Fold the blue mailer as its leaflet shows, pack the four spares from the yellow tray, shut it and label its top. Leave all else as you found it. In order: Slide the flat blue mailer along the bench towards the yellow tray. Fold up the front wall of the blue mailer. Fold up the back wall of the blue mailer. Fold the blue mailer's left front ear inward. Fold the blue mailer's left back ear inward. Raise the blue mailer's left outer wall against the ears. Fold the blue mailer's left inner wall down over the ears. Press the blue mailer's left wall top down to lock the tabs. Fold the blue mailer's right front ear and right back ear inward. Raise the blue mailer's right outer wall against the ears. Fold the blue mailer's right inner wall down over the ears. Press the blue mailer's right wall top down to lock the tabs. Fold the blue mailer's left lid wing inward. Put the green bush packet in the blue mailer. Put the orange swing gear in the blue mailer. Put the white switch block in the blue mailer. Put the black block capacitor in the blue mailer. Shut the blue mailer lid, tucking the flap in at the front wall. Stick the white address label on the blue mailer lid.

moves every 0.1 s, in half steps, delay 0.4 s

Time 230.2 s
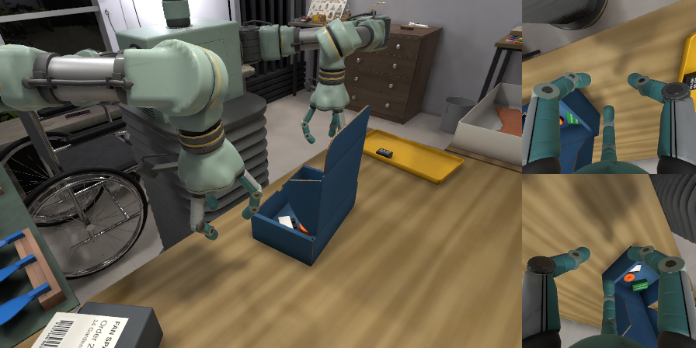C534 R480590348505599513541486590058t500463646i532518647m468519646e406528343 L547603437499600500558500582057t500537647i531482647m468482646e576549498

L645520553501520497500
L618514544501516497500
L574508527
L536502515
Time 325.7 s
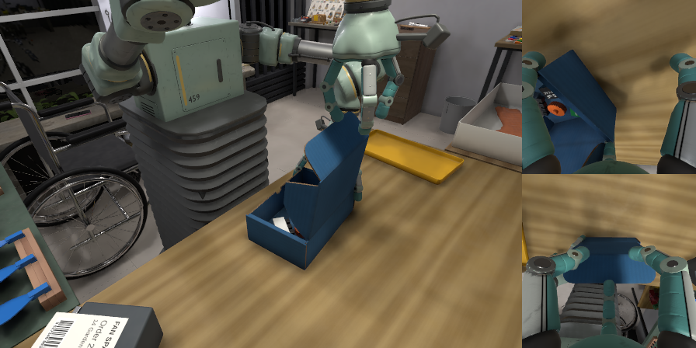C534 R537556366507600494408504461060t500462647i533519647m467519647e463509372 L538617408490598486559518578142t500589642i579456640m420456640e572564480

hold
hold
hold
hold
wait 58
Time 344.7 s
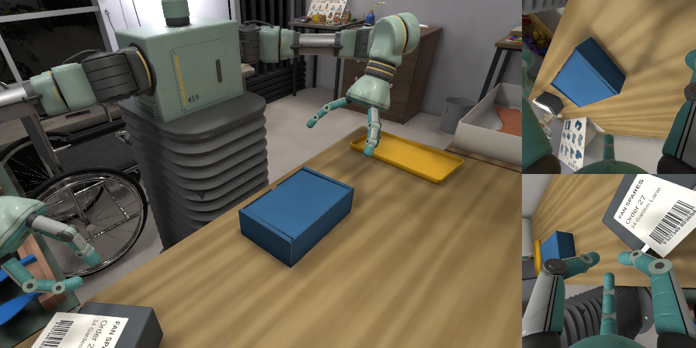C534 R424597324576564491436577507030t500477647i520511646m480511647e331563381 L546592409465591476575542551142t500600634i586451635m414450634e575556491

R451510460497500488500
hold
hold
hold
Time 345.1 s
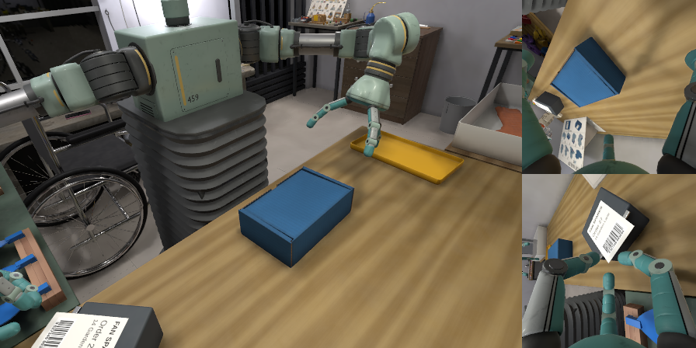C534 R407602310585551491449586506030t500477647i520511646m480511647e331566382 L545592409465591476575542551142t500600634i586451635m414450634e575556491

hold
hold
hold
hold
R500496504 L500498504
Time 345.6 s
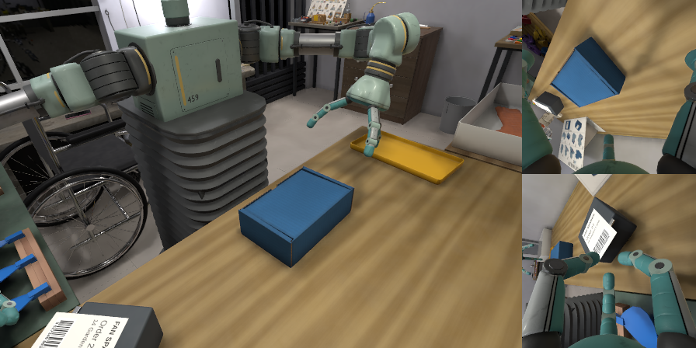C534 R405602308586550490451587505030t500477647i520511646m480511647e332566381 L546592409465591476575542551142t500600634i586451635m414450634e575556491

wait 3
R519514504 Lt500498501i499500501m501501501
R536530505 Lt500490507i492505507m509505507
R553536505e517506478 Lt500488509i490506509m510506509
R557528504 Lt500489508i490506508m509506508
R555516501500500500500 Lt500490506i490506507m509506507
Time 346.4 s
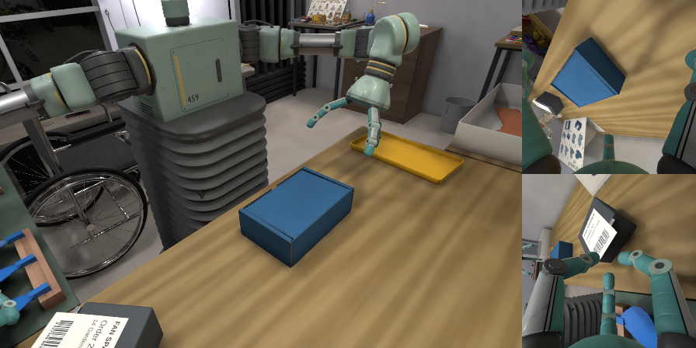C534 R405603308586550490450587505030t500477647i520511646m480511647e332567381 L546592409465591476575542551142t500600634i586450635m414450634e575556491

R548506501 Lt500490504i489506505m511507505
R533500500 Lt500492503i489506503m512507503
Lt500494501i491505501m510505501
Lt500496500i489506500m511506500
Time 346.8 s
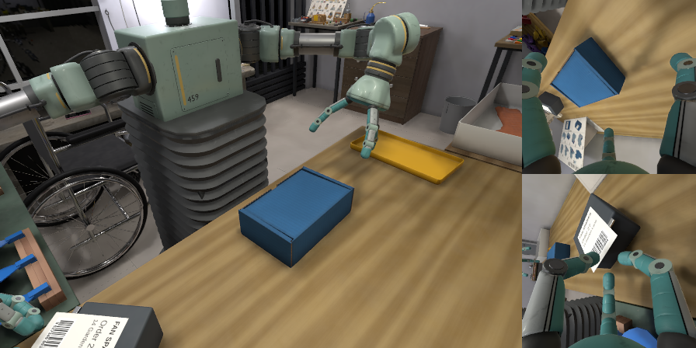C534 R414608308586550491451587505030t500477647i520511646m480511647e334567378 L546592409465591476575542551142t500587644i576457644m424456643e575556491

Lt500495500i490506500m510506500
Lt500492500i490506500m510506500
Lt500490500i490506500m511506500
Lt500490500i490506500m511506500
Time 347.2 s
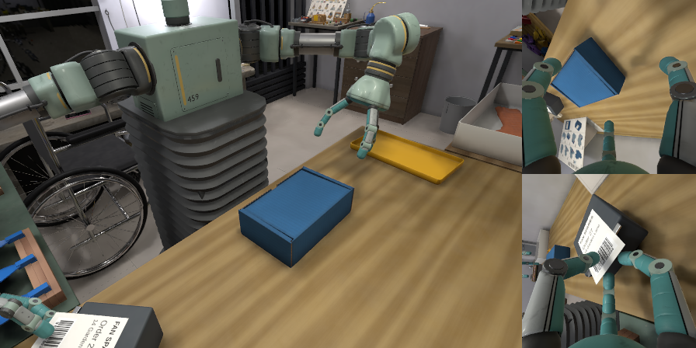C534 R418609308586550491450587506030t500477647i520511646m480511647e336566376 L546592409465591476575542551129t500577647i561465647m439465647e575556491

Lt500491500i490506500m511506500
Lt500492500i490506500m511506500
Lt500491500i490506500m510506500
Lt500491500i490506500m510506500
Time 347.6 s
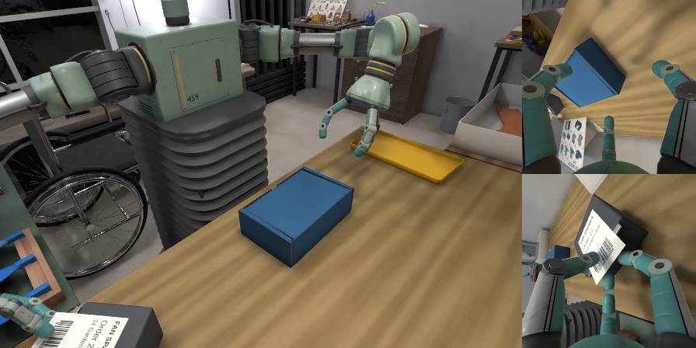C534 R418609308586550491450587505030t500477647i520511646m480511647e336566375 L546592409465591476575542551106t500567647i550471647m450471646e575556491

Rt500504500i498499500m504498500 Lt500490500i489506500m510506500
Rt500505500i496498500m505497500 Lt500490500i489506500m510506500
Rt500505500m505497500 Lt500490500i489506500m510506500
Rt500505500i496498500m505497499 Lt500488500i489506500m510506500
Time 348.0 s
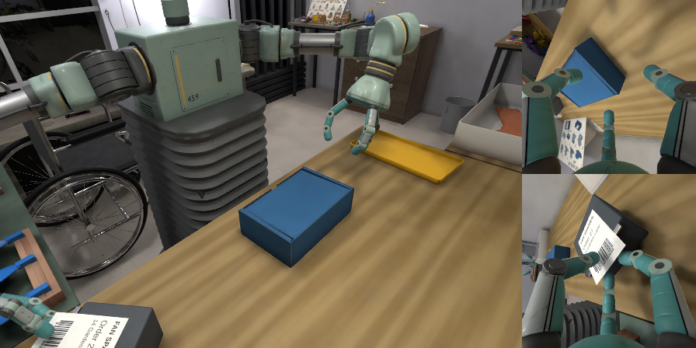C534 R418609308586550491450587505030t500477647i520511646m480511647e336566375 L546592409465591476575542551080t500556647i539478647m462478647e575556491

Rt500505500i496498500m505497499 Lt500488500i489506500m510506500
Rt500505500i496498500m505497500 Lt500488500i495503500m504503500
Rt500505500i496498500m504498500 Lt500487500i496503500m504503500
Rt500503500i496498500m504498500 Lt500487500
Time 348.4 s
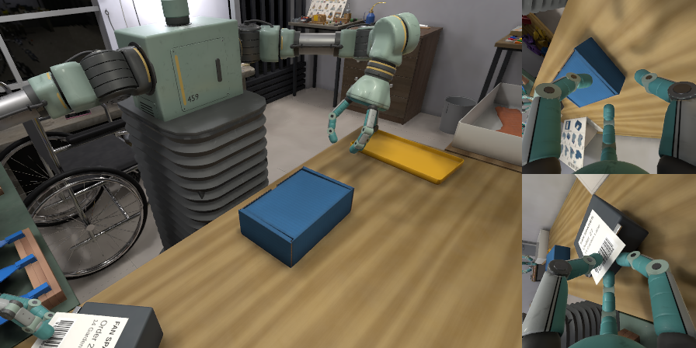C534 R418609308586550491450587505018t500483647i516509646m486508647e336566375 L546592409465591476575542551050t500541647i525486647m475486647e575556491

Rt500500499i496498500m505497500 Lt500497499i494503498m506503498
Rt500499499i496497500 Lt500488495i482510491m518510491
Ri496497500m505497500 Lt500496498i496502498m504502498
Ri496497500 Lt500486496i488507494m512507494
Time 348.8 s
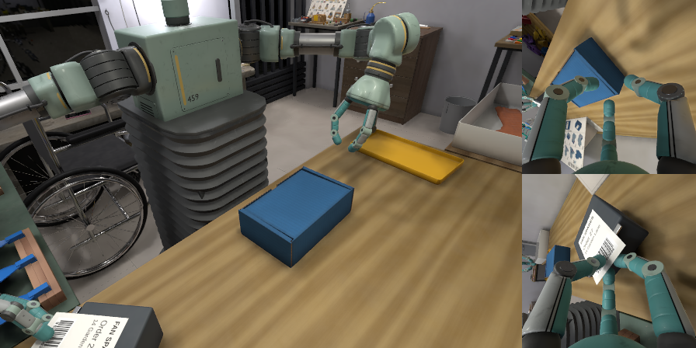C534 R418608308586550491451587505010t500487647i512507646m490505647e336566375 L546592409465591476575542551034t500528647i520489647m479489647e575556491

Ri495498500 Lt500504503i510494505m491494505
Ri498499499m502499499 Lt500503503i509495504
Rt500506497i492496495m509495494 Lm490494505
hold
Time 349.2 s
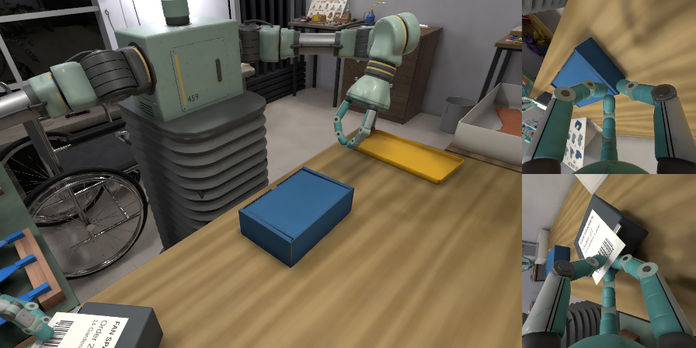C534 R418609308586550491450587505005t500485647i509504647m494503647e336566375 L546592409465591476575542551013t500519644i510494643m489494642e575556491

Rt500506498
hold
hold
R499486503
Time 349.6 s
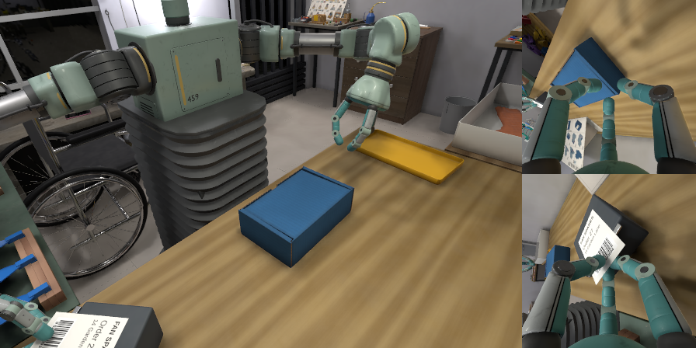C534 R418609308586550491451587505002t500486646i507502646m495502647e336566375 L546592409465591476575542551027t500522647i518490646m482489647e575556491

R499474503
R499458503
R497448502m509496495
R492438503t500506498i492497496m510496495
R489430505t500506497i491496495m511496494
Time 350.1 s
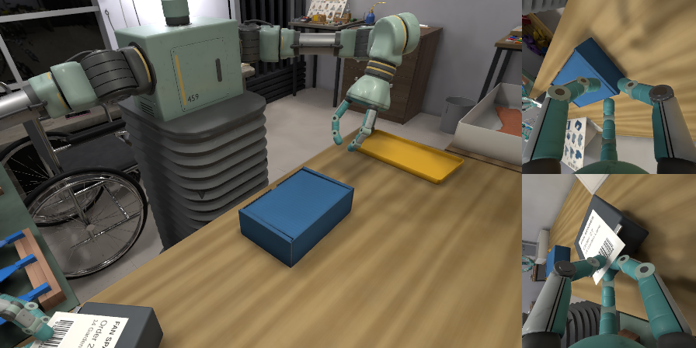C534 R418608308586550491451587505001t500487646i507502646m495501647e336566376 L546592409465591476575542551028t500522647i519489646m481489647e575556491

R482418505t500507496i489496494m512495493e496498505
R475410506t500508496i488495493m514494492
R468408506i487494492m515493491
R468414506t500509495i486494491
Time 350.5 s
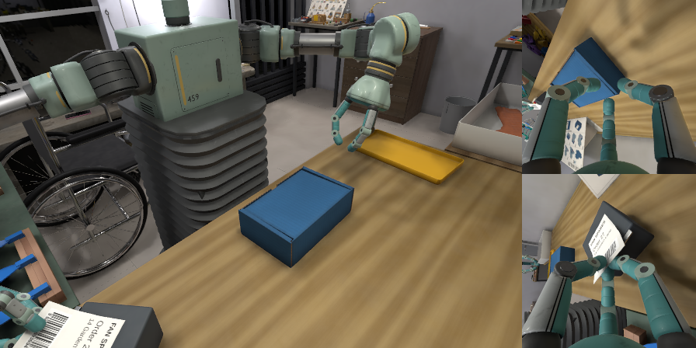C534 R417599308586550491450587505000t500488646i507502646m495501646e335565377 L545592409465591476575542551028t500522647i519489646m481489647e575556491

R477438505t500510495i485493491m516492490
Rt500511494i484493490m517492488
Ri483492489m518491487
Rt500512493i482492488m519491486
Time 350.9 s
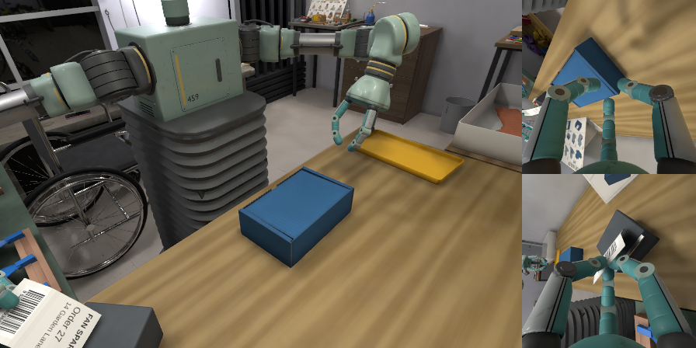C534 R414587308586550490450587505000t500489646i507502646m496501646e333564378 L546592409465591476575542551028t500522647i519489646m481489647e575556491

Rt500513493i481492488m520490486
Rt500514493i480491487m521490485
R513496513501502502500t500514492i479491486m522489484
R538494530502506503500t500515492i479490485m523489483
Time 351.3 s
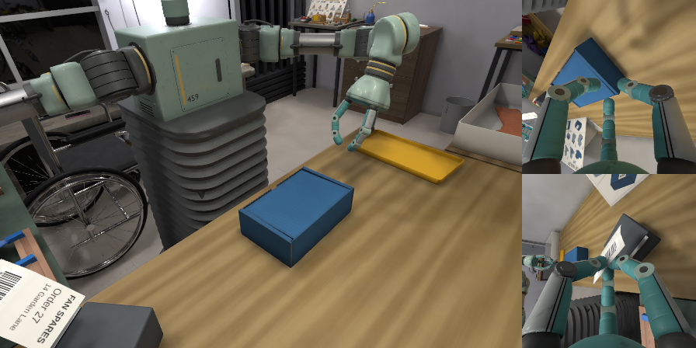C534 R411581309586550491450587506000t500489646i506501646m496500646e333564378 L546592409465591476575542551028t500522647i519489646m481489647e575556491

R566494553503512508500t500516491i478490484m524488482
R592494570505518511500t500517490i477489483m525488481e498500504
R609494583506520513500i476489482m526487480e501494497
R617494587507522515500t500518489i475488481m526487479e510488482
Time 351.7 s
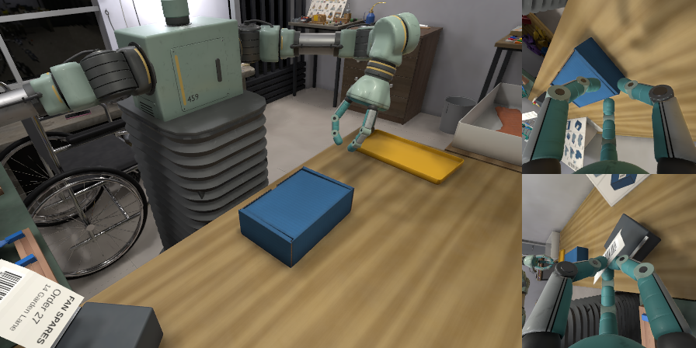C534 R412581309586550490450586506000t500489646i506501646m496500646e333564379 L546592409465591476575542551028t500522647i519489646m481489647e575556491

R620494589507522515500t500519488i474488479m527486477
R620492589506522513500i473487479m528486476
R620492589506522513500t500520487i473487477m529485475
R620492589506522513500t500521487i472486477m530485474
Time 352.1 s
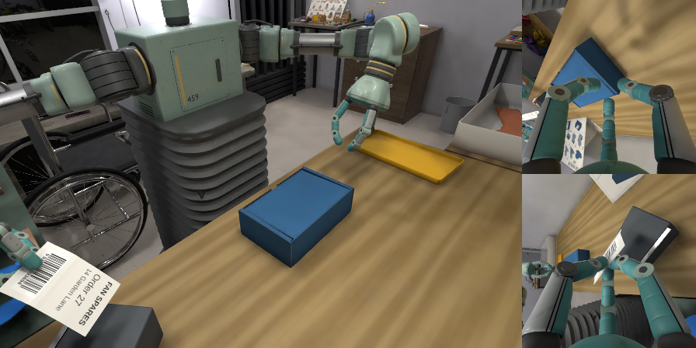C534 R427581319581556484446583513000t500490646i506501646m496500646e333563379 L546592409465591476575542551028t500522647i519489646m481489647e575556491

R620494589509524514500t500521486i471486475m530484473
R620494589509524514500t500522486m531484472
R621494587507524512500t500523485i470485473m532484470e654432388
R621494587506522513500i469485472m532483469
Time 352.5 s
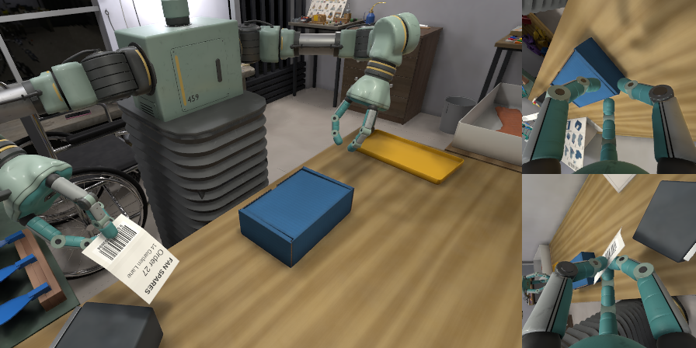C534 R446581332574563477441577522000t500490645i506501645m496500646e340557369 L546592409465591476575542551028t500522647i519489646m481489647e575556491

R619492588506522513500t500524484i468484471m533483468
R619492588507524515500t500525483i468484470m534482467
R619494588507524515500i467483469m534482466e735416453
R620494589507524515500t500526482i466483468m535482465e738416480
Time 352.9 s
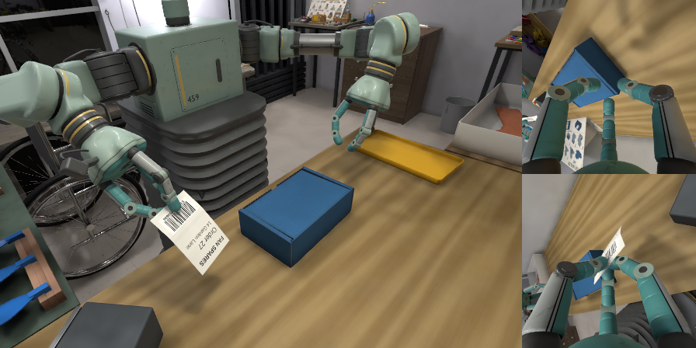C534 R465581346565570471439572533000t500490645i506501645m496500646e362547352 L546592409465591476575542551028t500522647i519489646m481489647e575556491

R620496589504522514500t500526481i466483466m536481463
R620494589504522514500t500527480i465482465m536481462
R613496585506520513500m537481461
R600494576505518511500t500528480i464482464m537480460
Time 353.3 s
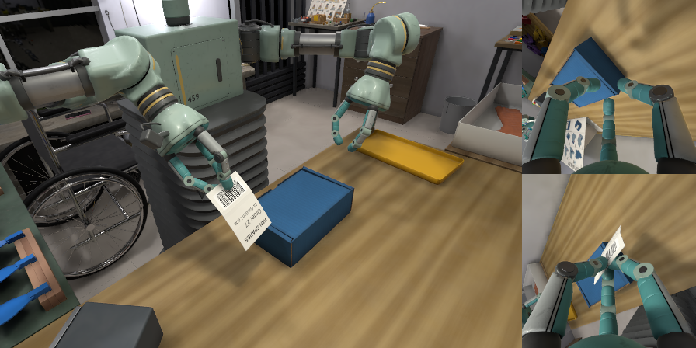C534 R487580361554577466438564545000t500490645i506501645m496500646e397534341 L546592409465591476575542551028t500522647i519489646m481489647e575556491

R574496557505514508500t500528479i464482462m538480459
R543496534
R517498515
hold
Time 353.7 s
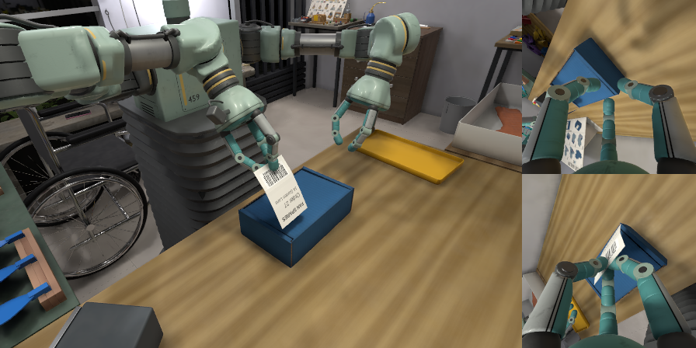C534 R504580372545581462439559553000t500490645i506501645m496500646e431525346 L546592409465591476575543551028t500522647i519489646m481489647e575556491

hold
hold
hold
hold
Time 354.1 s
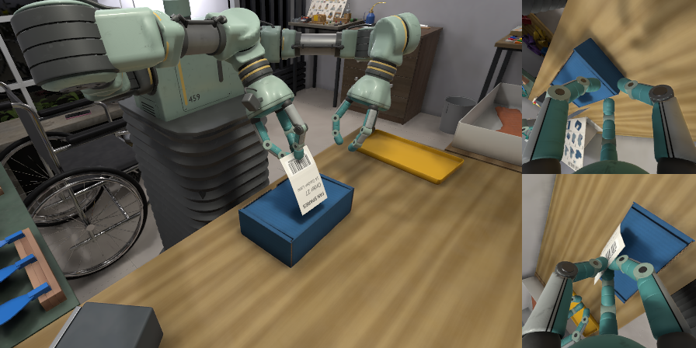C534 R511580378541583462440556557000t500491645i506501645m496500646e440523350 L546592409465590476575543551028t500522647i519489646m481489647e575556491

R497498499
R496498498
hold
hold
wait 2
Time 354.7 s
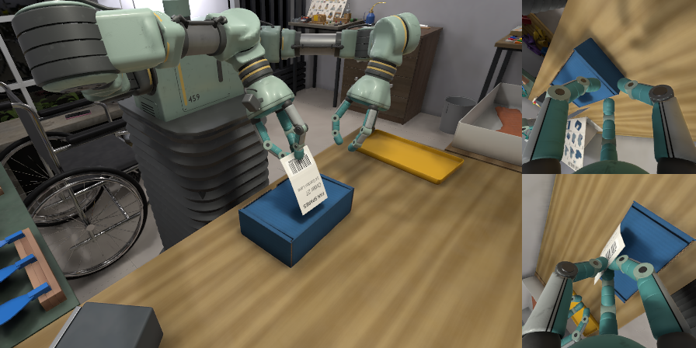C534 R511580378541583462440556557000t500491645i506501645m496500646e440523350 L546592409465590476575543551028t500522647i519489646m481489647e575556491

R497516502500496500500
R493534504500492500500
R486548509500492500500
R481550515500494500500
R475548520
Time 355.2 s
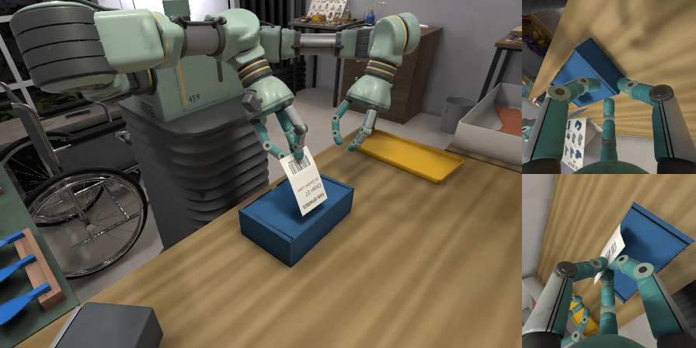C534 R511580378541583462440556557000t500491645i506501645m496500646e439524349 L546592409465590476575543551028t500522647i519489646m481489647e575556491

R471548525
R471550525
R473552524
R478554521501500502500
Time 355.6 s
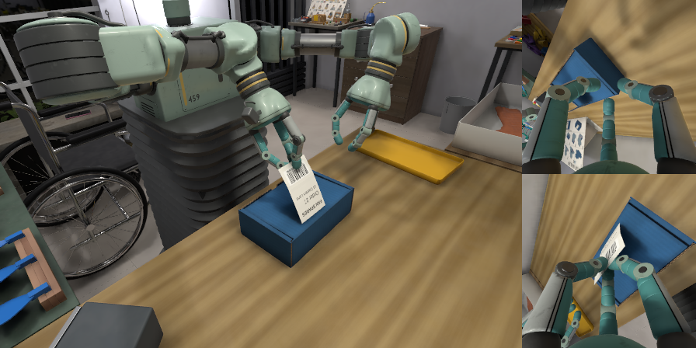C534 R509589379542583464438556555000t500491644i506501645m497501646e440529348 L546592409465590476575543551028t500522647i519489646m481489647e575556491

R480554517502500503500 L495498496
R486540511 L478500476499500503500
L456504450496500505500
L431508421494500509500
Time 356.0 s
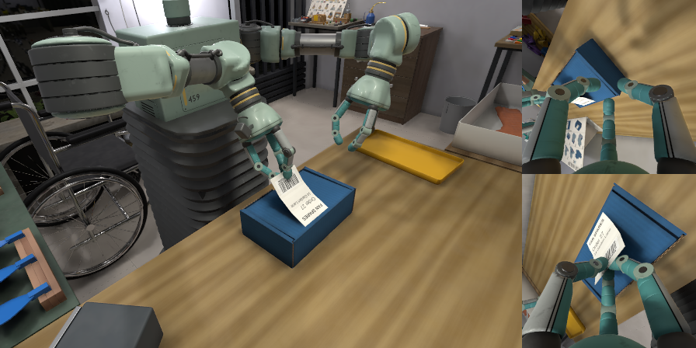C534 R505597383542583464438556555000t500491644i506501645m497501646e443533348 L546592409465590476575543551028t500522647i519489646m481489647e575556491

L416510401492500510500
L408512388491498513500
L404512386490498514500
L403514384490498514500
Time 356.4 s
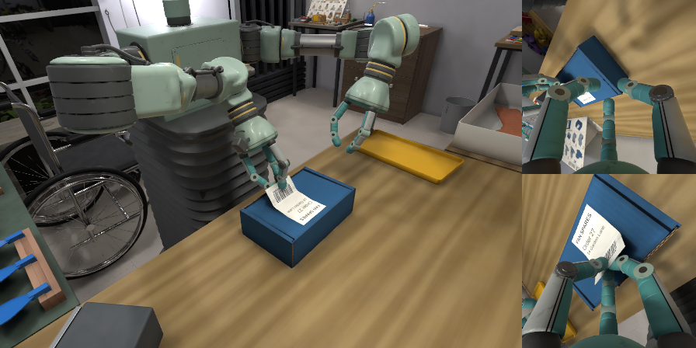C534 R504602384541584464437554555000t500491644i506501645m497501646e444537348 L542593405463590475574544550028t500522647i519489646m481489647e574557485

L405516387490498514500
L417530406492500510500
L435544427
L459550457497500502500
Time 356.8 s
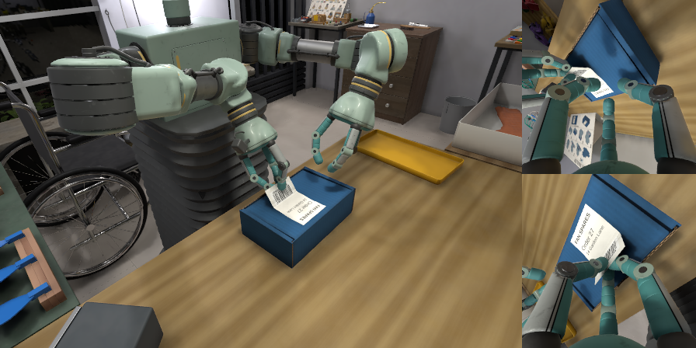C534 R504603384541584464437554555000t500491644i506501645m497501646e444537348 L528595387457586471571551548028t500522647i519489646m481489647e568563468

L476546480
L482534495i502495501
R507496503 Li503495501
Li504496501
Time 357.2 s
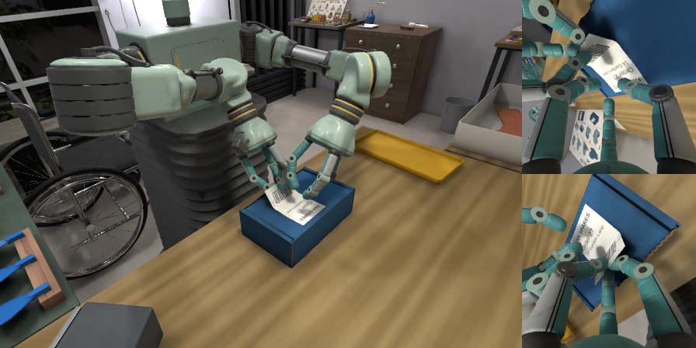C534 R502603384541584464437554556000t500491644i506501645m497501646e444537347 L515601371453582468568557546026t500522647i518493646m481489647e561568457

Lt500506502i505497501
Lt500508503i506497501
Lt500509503
Rt500515491i479489484m522488483 Lt500510504i507498501
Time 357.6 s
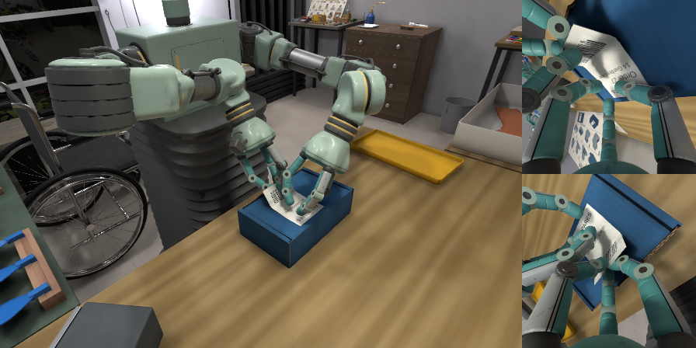C534 R503603385541584464437555555000t500491644i505502645m496501646e444537347 L514604370452582467567558546022t500517645i516489646m481489647e559571456

R503498501t500499500i499500500m501500500 Lt500512504
R503500501t500498500i501501500m499501500 Lt500513505i507498502
R501500502t500497500i502501500m498501500 Lt500513505i507498501
Rt500496500i502500499m497501499 Lt500514505i507498501
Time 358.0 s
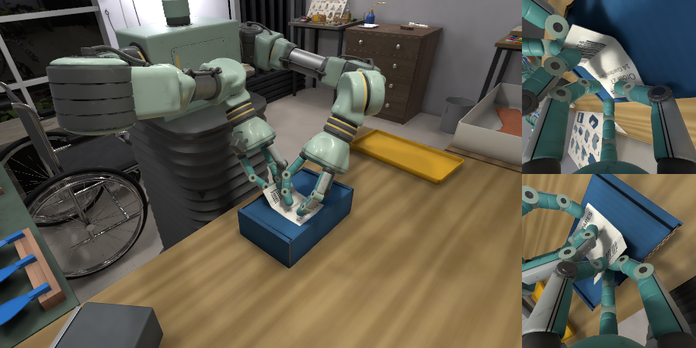C534 R503602385541584464437555555000t500491644i505502645m496501646e444537348 L514604370452582468567558546023t500517644i517489646m481489647e559571456

R502502503t500490501i507504500m489505500 Lt500515505i507498501
R500500504503500505500t500486502i508505500m484508500 Lt500516505
R496498509507500507500t500483503i508505501m483509500
R483488506512496511500t500483503m486509499 Lt500517506
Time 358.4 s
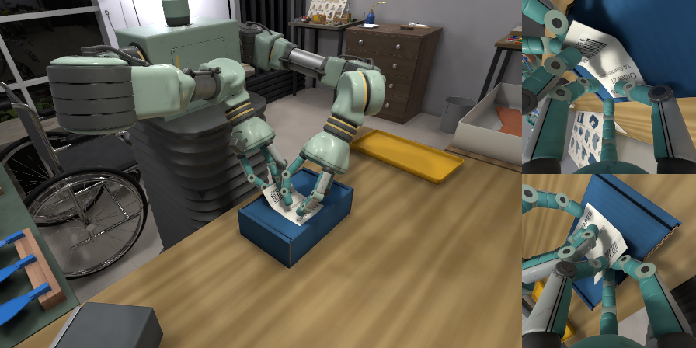C534 R502603385542583464437555555001t500490644i508504646m495503646e444537348 L514604370452582467567558546024t500518645i518489647m481489647e559570455

R465478496517488515500t500484503m491507500 Lt500517506
R442464473520476516500t500487502m495506500 Lt500517506
R421456443519464512500t500490502e318498452 Lt500517505i507501500
R406450420519454507500m501504501 Lt500518505i505501500
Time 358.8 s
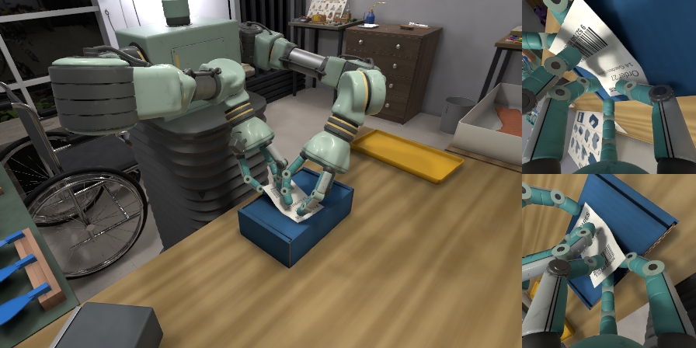C534 R502603386540585465436553556022t500481645i516509646m482508646e444537348 L514604370452582468567558546026t500519645i519488647m481489647e559570455

R401450407515450502500t500507500m505498501 Lt500518505i498501499
R400448402514448500500t500512499m506496501 Lt500519505i495501500
R402448401513448499500t500512499m506495500
R408452407513450499500 Li496501500
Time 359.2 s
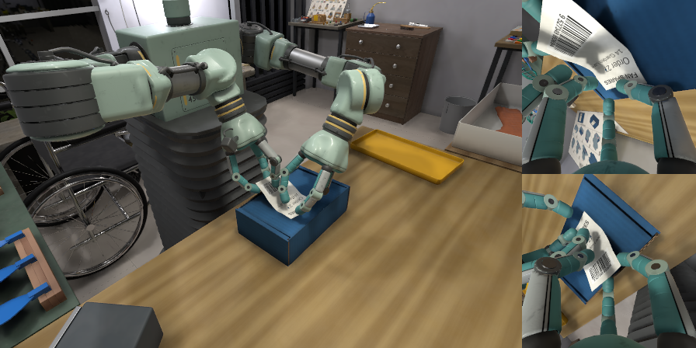C534 R491597380537591480423542549039t500466647i517510647m476515646e421536341 L513604370453582467568558546030t500520646i525488647m481489647e559570455

R418456419512456500500t500503500
R438468440509466499500
R464480466504478500500
hold
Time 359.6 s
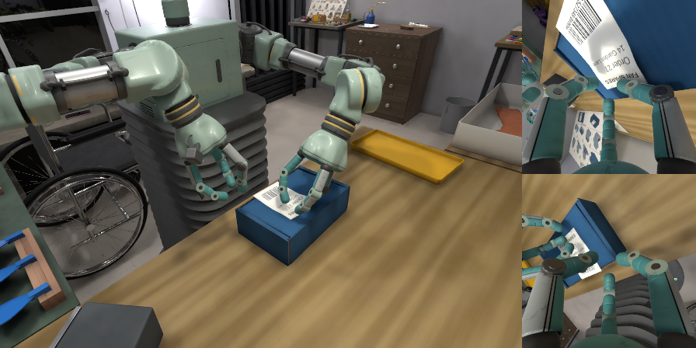C534 R476590366540592496413539531026t500478647i517510647m481511647e385540343 L513603370453582467568557546028t500521646i521488647m481489647e559570455

hold
hold
Lt500517504
hold
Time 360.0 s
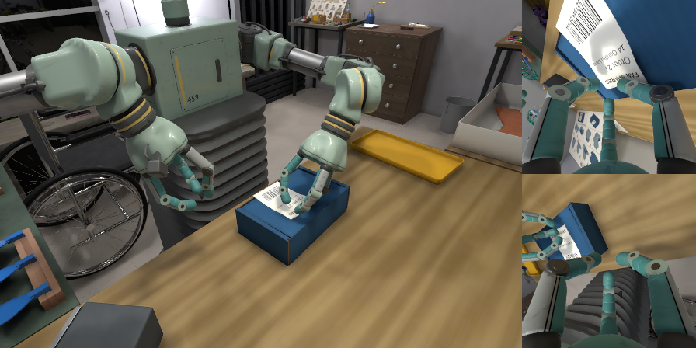C534 R467586357540591508409539517024t500480647i517510647m483510646e374543346 L513603370453582467568557546027t500521646i519489647m481489647e559570455

hold
R502498503
hold
R504498502
Lt500516505
hold
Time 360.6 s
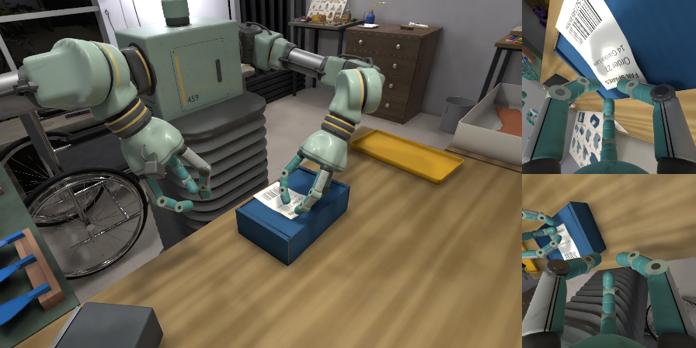C534 R467586357540591508409538516024t500480647i517510647m483510646e374543346 L513604370453582467568557546027t500521645i519489647m481489647e559570455

hold
hold
L494492513
L485478521
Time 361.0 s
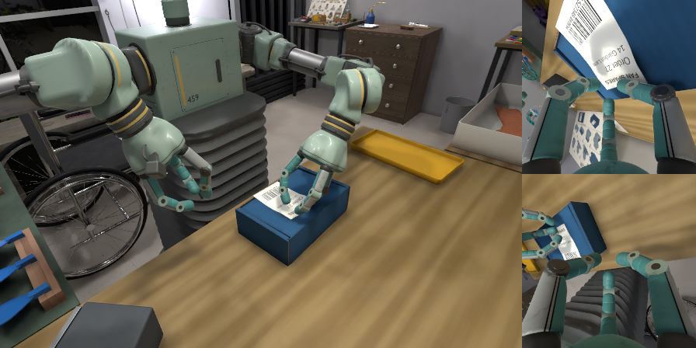C534 R467586357540591508409538516024t500480647i517510647m483510646e374543346 L513604370453582467568557546027t500521645i519489647m481489647e559570455

L472480534
L465494541t500511503
L472516534t500505502
L482530523t500501501
R499498503 L493532511t500501501
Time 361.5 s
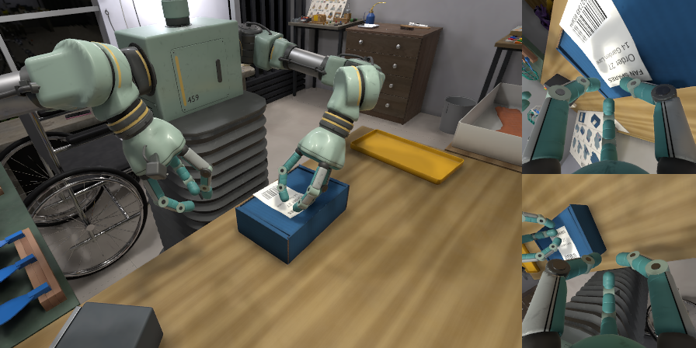C534 R467586356540591509409538516024t500480647i517510647m483510646e374543346 L511601372453582467568557546033t500530649i519489647m481489647e560569456

Lt500503501
L499518506t500507502
hold
hold
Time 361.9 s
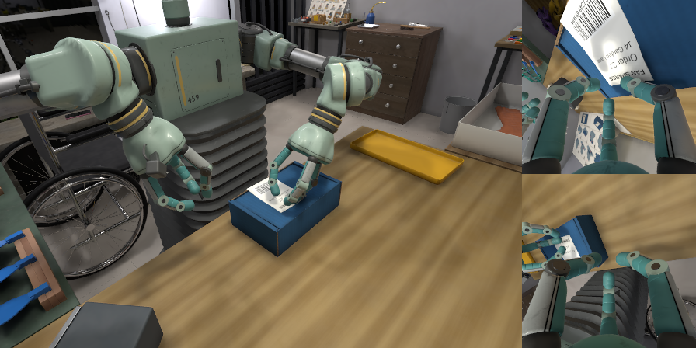C534 R467586357540591508409538516024t500480647i517510647m483510646e374543346 L508603375453582467568557546027t500521646i519489647m481489647e561571458

Lt500512504
L493498511
L484480520t500514505
L471474533
L463484542
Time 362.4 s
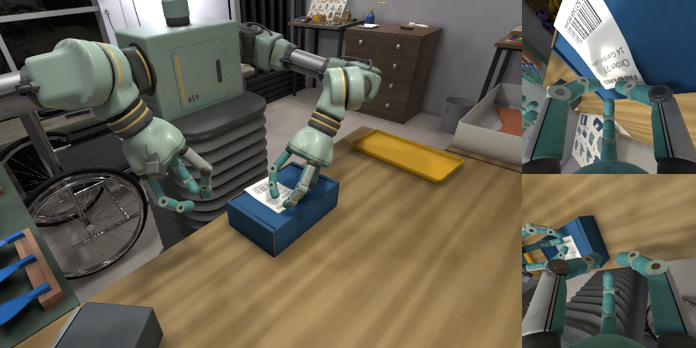C534 R467586357540591508409538516024t500480647i517510647m483510646e374543346 L508604375453582467568557546025t500518645i519489647m481489647e561572458

L463506542t500506501
L474526530t500501500
L487532517t500500499
L495528508t500502501
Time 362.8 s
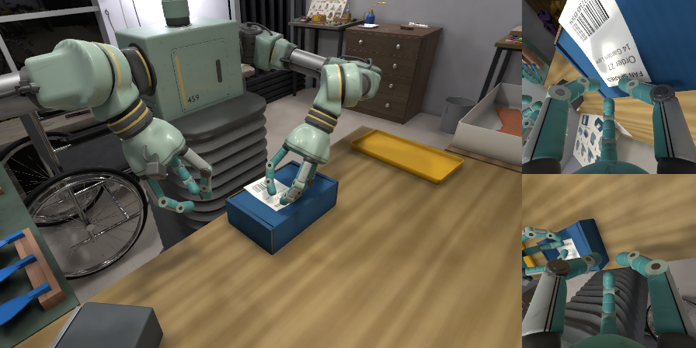C534 R467586357540591509409538516024t500480647i517510647m483510646e374543346 L505602378453582467568557546032t500528649i519489647m481489647e561571459

Lt500505502
Lt500508504
Lt500511504
hold
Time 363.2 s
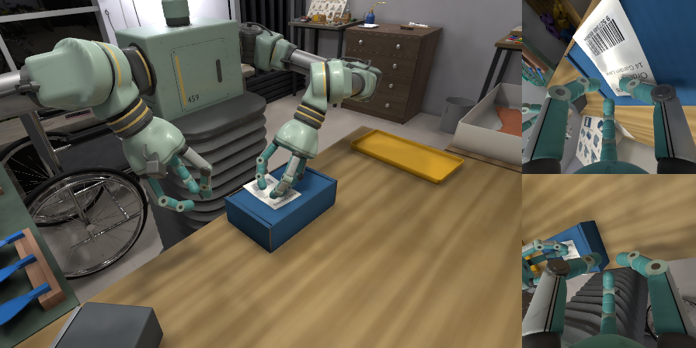C534 R467586357540591508409538516024t500480647i517510647m483510646e374543346 L501604382453582467568557546027t500520645i519489647m481489647e562574460

L497506502t500513505
L497492502t500514506
L497476502t500515506
L499464503t500515505
L503460508
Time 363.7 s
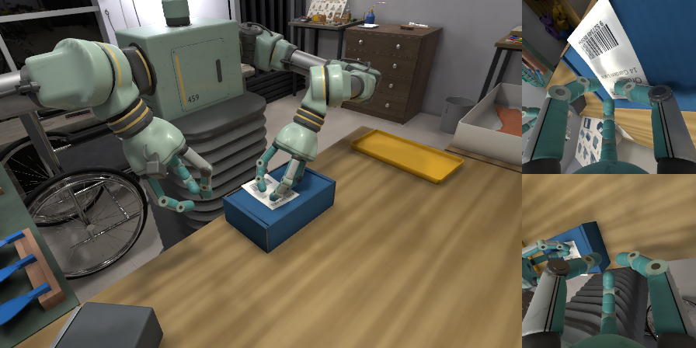C534 R467586357540591508409538516024t500480647i517510647m483510646e374543346 L501605382453582467568557546024t500517644i519489647m481489647e562574461

L513462520t500506501
L524468537t500495499
L540482567t500491498
L554494589t500491498
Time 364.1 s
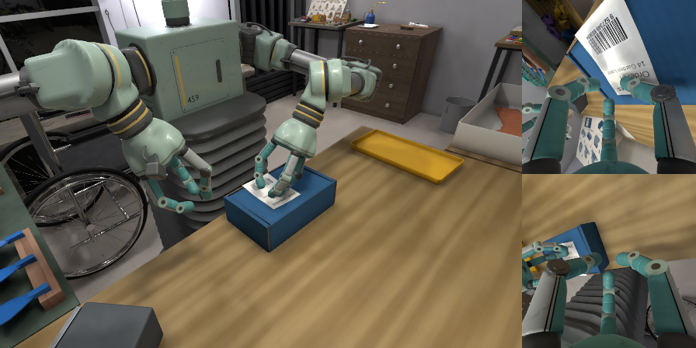C534 R467586357540591509409538516024t500480647i517510647m483510646e374543346 L501600382453582468568557546034t500532649i519489647m481489647e562572460

L554508589t500495498
L546520573
L528528544
L513532520
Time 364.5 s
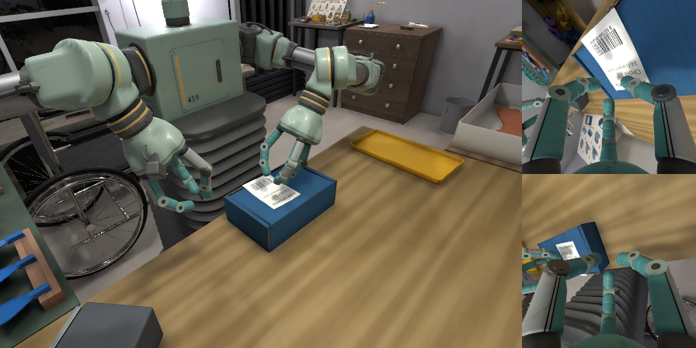C534 R467586357540591508409538516024t500480647i517510647m483510646e374543346 L506597390453582467568557546029t500524648i519489647m481489647e566570468

L503534508
L499532503
L501524502
L504514500
